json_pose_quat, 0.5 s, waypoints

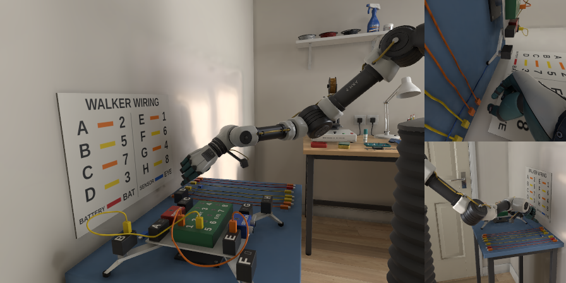R 536 -617 59, 41 -62 -67, 84 55 1, 3, tips 15 33 124, 16 60 125, 6 43 74, -10 40 66, -21 39 60. Base. Camera 951 83 324, -60 -78 -16, -79 61 -4
{"arm": {"position": [0.536, -0.617, 0.059], "rotation": [0.359, 0.435, 0.803, -0.191], "gripper": 0.003, "thumb": [0.015, 0.033, 0.124], "index": [0.016, 0.060, 0.125], "middle": [0.006, 0.043, 0.074], "ring": [-0.010, 0.040, 0.066], "little": [-0.021, 0.039, 0.060]}, "base": [0.000, 0.000, 0.000]}

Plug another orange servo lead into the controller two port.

{"arm": {"position": [0.550, -0.629, 0.023], "rotation": [0.343, 0.458, 0.795, -0.200], "index": [0.015, 0.060, 0.125]}}
